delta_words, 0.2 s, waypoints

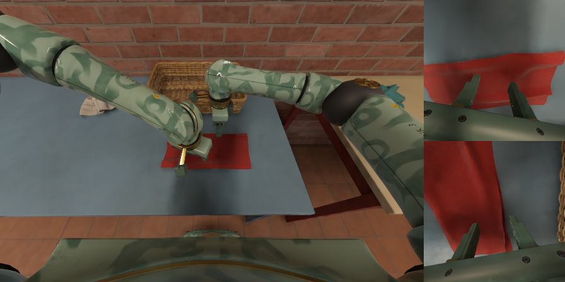R 25 425 349, 1 100 -1, -2 1 100, 53. L -53 427 231, 6 98 17, -93 0 36, 51. Base. Head 0 56. Camera 496, 0 83 56, 100 0 0

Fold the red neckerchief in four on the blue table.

R left 30 down 15 away 5 tipaway 0 L right 25 down 10 near 5 tipaway 3 ccw 14 tipright 1 B499500500
